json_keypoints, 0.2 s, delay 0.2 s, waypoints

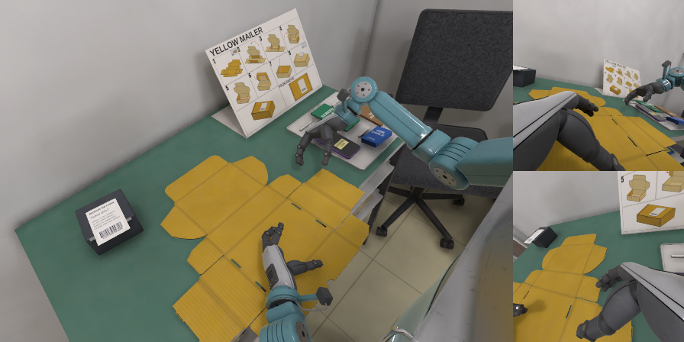R 517 -230 879, -37 77 -52, 87 9 -48, 73, tips 15 4 125, 21 91 126, 5 93 125. L 388 -15 851, 10 -87 -48, -98 -1 -19, 96, tips 15 12 123, 21 -106 124, 4 -106 125. Base. Camera 181 267 1471, 52 -45 -73, -70 -71 -6
{"right": {"points": [561.8, -322.3, 940.8, 477.0, -234.0, 901.1, 557.9, -225.3, 856.4], "thumb": [15.1, 3.9, 125.1], "index": [21.1, 90.8, 126.0], "middle": [4.6, 92.7, 125.4]}, "left": {"points": [376.4, 89.0, 908.5, 331.3, -15.9, 839.6, 445.2, -15.0, 861.4], "thumb": [15.2, 12.2, 123.0], "index": [21.2, -105.7, 124.2], "middle": [4.0, -106.4, 125.3]}, "base": [0.0, 0.0, 0.000]}

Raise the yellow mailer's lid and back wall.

{"right": {"points": [580.1, -340.8, 908.9, 514.2, -229.5, 921.7, 587.4, -223.2, 854.0], "thumb": [15.1, -1.1, 123.9], "index": [21.0, 94.0, 126.3], "middle": [4.6, 94.1, 125.4]}, "left": {"points": [356.9, 65.2, 887.5, 319.1, -50.3, 832.8, 432.2, -40.3, 856.6], "thumb": [15.1, 11.9, 123.1], "index": [21.2, -105.6, 124.3], "middle": [4.0, -106.7, 125.1]}, "base": [0.1, 0.5, 0.000]}
